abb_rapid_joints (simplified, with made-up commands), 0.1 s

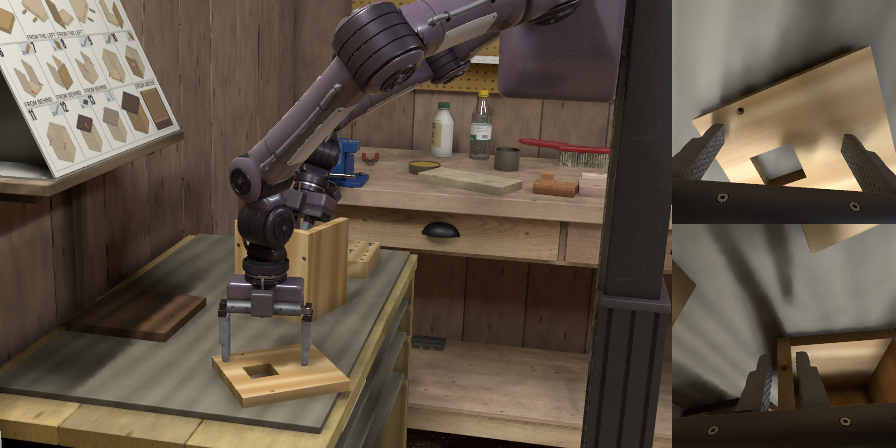R joints 53 32 -83 72 -45 -6 44, 521 -70 79, 14 45 -88, -96 29 0, 22. L joints 67 52 -112 79 -48 -7 38, 435 339 40, 0 0 -100, -98 -18 0, 110. Torso joints 921. Base. Camera 19 1569 595, 24 -94 -26, -97 -25 2
T_ROB_R: MoveAbsJ [52.5,32.2,-82.9,72.2,-44.8,-5.7,43.6], v10, fine, tool0;
T_ROB_R: g_MoveTo 22.1;
T_ROB_L: MoveAbsJ [66.9,51.6,-112.1,79.1,-47.9,-6.9,38.2], v10, fine, tool0;
T_ROB_L: g_MoveTo 110.0;
Set_torso [920.5];
Set_base [0.0,0.0,0.0];

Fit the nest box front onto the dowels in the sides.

T_ROB_R: MoveAbsJ [52.7,31.8,-82.9,71.7,-45.1,-5.5,43.6], v20, fine, tool0;
T_ROB_L: MoveAbsJ [64.0,46.4,-107.3,71.8,-50.3,-5.8,51.5], v300, fine, tool0;
Set_torso [919.5];
